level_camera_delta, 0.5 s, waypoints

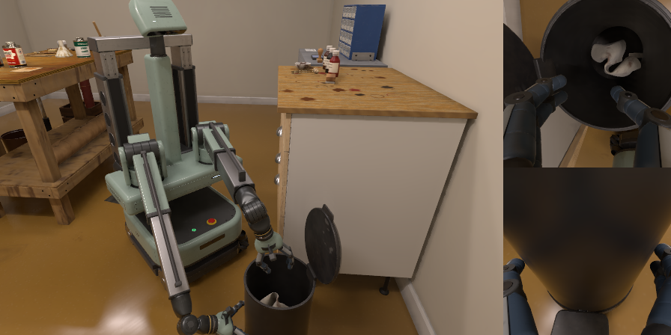R 9 1024 719, 89 35 30, 32 0 -95, 126, tips 0 -87 138, 12 87 138, -12 87 139. L 96 770 749, 34 94 4, -94 34 -9, 57, tips 0 40 147, 12 -35 149, -12 -34 150. Camera 1177, 0 47 88, 100 -1 0

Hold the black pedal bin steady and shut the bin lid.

R500500500t500506503i500493504m500493504 L513428504501500487537t500517498i500480497m500479496
